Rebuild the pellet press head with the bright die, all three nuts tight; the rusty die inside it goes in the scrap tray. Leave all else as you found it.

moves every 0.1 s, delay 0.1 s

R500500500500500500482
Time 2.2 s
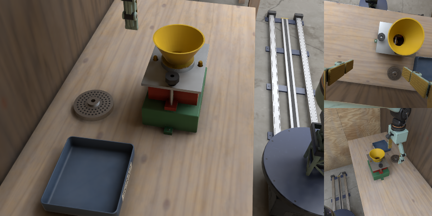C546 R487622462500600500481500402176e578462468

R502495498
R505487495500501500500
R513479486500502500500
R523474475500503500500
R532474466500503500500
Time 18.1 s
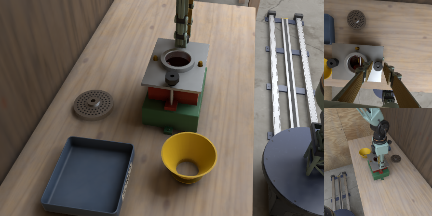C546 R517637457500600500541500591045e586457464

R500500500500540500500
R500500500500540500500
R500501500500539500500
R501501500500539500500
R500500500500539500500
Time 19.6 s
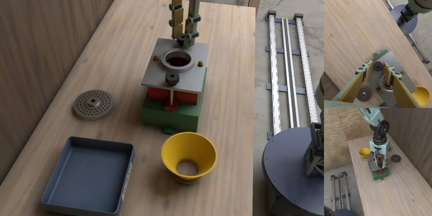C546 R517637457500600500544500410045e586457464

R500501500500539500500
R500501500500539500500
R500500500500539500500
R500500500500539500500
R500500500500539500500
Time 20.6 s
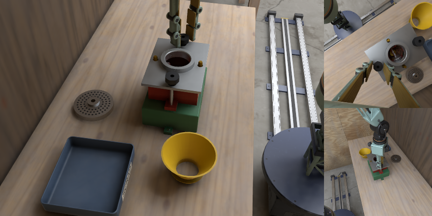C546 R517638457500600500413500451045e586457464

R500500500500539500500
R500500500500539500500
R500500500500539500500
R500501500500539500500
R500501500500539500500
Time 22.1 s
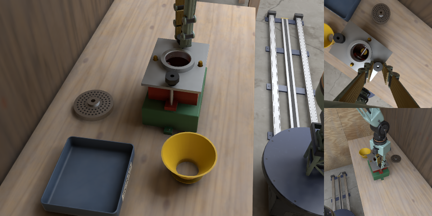C546 R517638457500600500471500596034e585457464

R500500500500499500490
R500500500500491500500
R500500500500475500500
R500499500500464500500
R500499500500461500500
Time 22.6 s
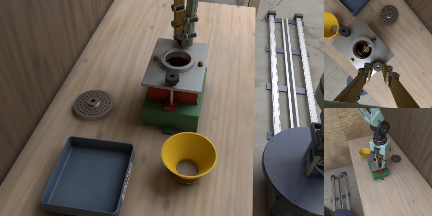C546 R517638457500600500441500581034e585457464

R500499500500461500500
R500499500500461500500
R500499500500461500500
R500499500500461500500
R500499500500460500500
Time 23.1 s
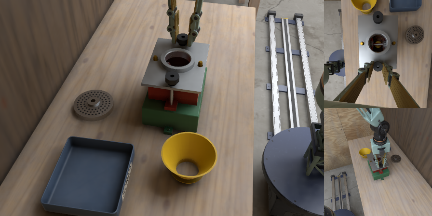C546 R517638457500600500402500519034e585457464

R500499500500461500500
R500499500500461500500
R500499500500461500500
R500499500500460500500
R500499500500461500500
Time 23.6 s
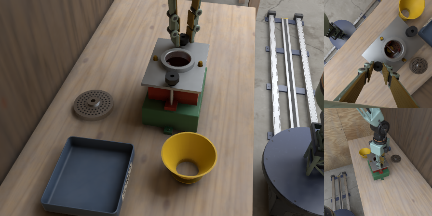C546 R517638457500600500416500446034e585457464

R500498500500461500500
R500498500500460500500
R500498500500460500500
R500498500500461500500
R500498500500461500500
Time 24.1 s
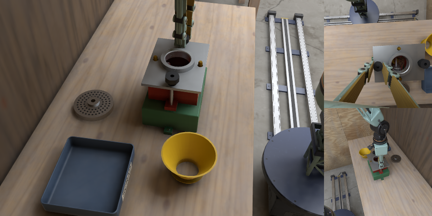C546 R517638457500600500476500403034e585457464

R500498500500461500500
R500498500500461500500
R500498500500461500500
R500498500500461500500
R500498500500460500500
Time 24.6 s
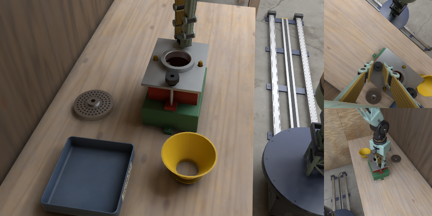C546 R517638457500600500548500412034e586457464

R500498500500460500500
R500498500500461500500
R500498500500461500500
R500498500500461500500
R500497500500461500500
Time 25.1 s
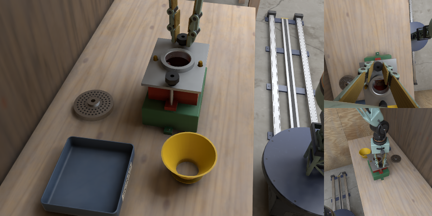C546 R517638457500600500595500469034e586457464

R500497500500461500500
R500497500500460500500
R500497500500461500500
R500497500500461499500
R500497500500461500500
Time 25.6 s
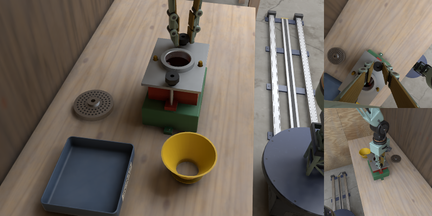C546 R517638457500600500590500543034e586457464

R500497500500461500500
R500497500501460500500
R500497500500460500500
R500497500500461500500
R500497500500461500500
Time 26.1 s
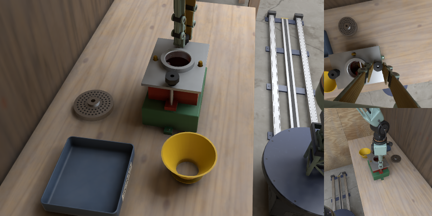C546 R517638457500600500536500593034e586457464

R500497500500470500500
R500497500500486500500
hold
hold
R500497500500500500510
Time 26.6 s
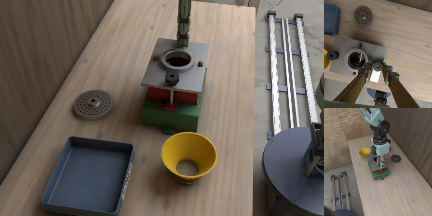C546 R517638457500600500510500600034e586457464

hold
hold
hold
R500501500500503500500
R501500500500517500500
